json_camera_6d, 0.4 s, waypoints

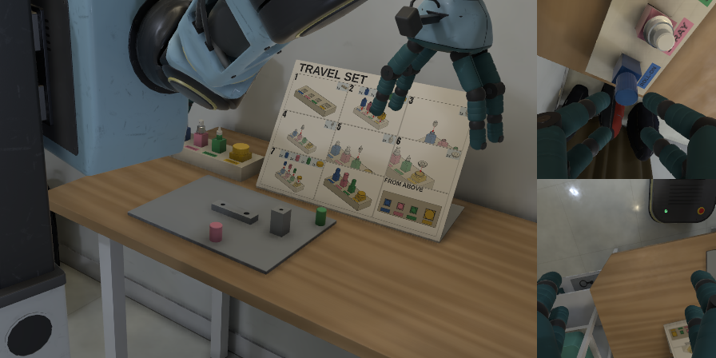R 188 -70 706, -6 91 41, -68 -33 65, 112, tips 19 -66 131, 19 66 131, -19 66 131, -19 -66 131. L -223 -171 1527, -35 84 42, -15 39 -91, 28, tips 19 22 131, 19 -22 131, -19 -22 131, -19 22 131. Base. Camera 1350, 6 -91 -41
{"right": {"position": [0.188, -0.070, 0.706], "rotation": [-0.727, 0.238, -0.644, -0.684, -0.334, 0.648], "gripper": 0.112, "thumb": [0.019, -0.066, 0.131], "index": [0.019, 0.066, 0.131], "middle": [-0.019, 0.066, 0.131], "ring": [-0.019, -0.066, 0.131]}, "left": {"position": [-0.223, -0.171, 1.527], "rotation": [0.927, 0.375, 0.013, -0.147, 0.393, -0.907], "gripper": 0.028, "thumb": [0.019, 0.022, 0.131], "index": [0.019, -0.022, 0.131], "middle": [-0.019, -0.022, 0.131], "ring": [-0.019, 0.022, 0.131]}, "base": [0.000, 0.000, 0.000]}

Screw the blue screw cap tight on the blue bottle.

{"right": {"position": [0.189, -0.069, 0.706], "rotation": [-0.727, 0.238, -0.644, -0.684, -0.334, 0.648], "gripper": 0.112, "thumb": [0.019, -0.066, 0.131], "index": [0.019, 0.066, 0.131], "middle": [-0.019, 0.066, 0.131], "ring": [-0.019, -0.066, 0.131]}, "left": {"position": [-0.218, -0.168, 1.513], "rotation": [0.624, 0.014, 0.781, 0.740, 0.310, -0.596], "gripper": 0.028, "thumb": [0.019, 0.022, 0.131], "index": [0.019, -0.022, 0.131], "middle": [-0.019, -0.022, 0.131], "ring": [-0.019, 0.022, 0.131]}, "base": [0.000, 0.000, 0.000]}
